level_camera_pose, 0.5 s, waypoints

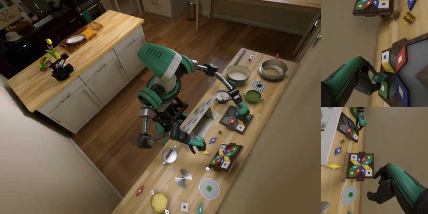R 54 944 292, 12 89 -44, 97 0 26, 28, tips 15 17 125, 15 77 126, 6 44 74, -10 40 66, -21 39 59. L 451 1187 621, 47 88 -10, -1 11 99, 17, tips 15 -24 124, 15 -68 125, 6 -45 63, -10 -43 56, -22 -42 51. Base. Camera 1260, -16 82 55, 98 19 0
R513736323512589456597500526028t500500500i500500500m500500500r500500500l500500500 L613797405547588490499511599017t500500500i500500500m500500500r500500500l500500500 B500500500

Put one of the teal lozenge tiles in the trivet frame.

L613802405548588495490511599002t501486497i503513497
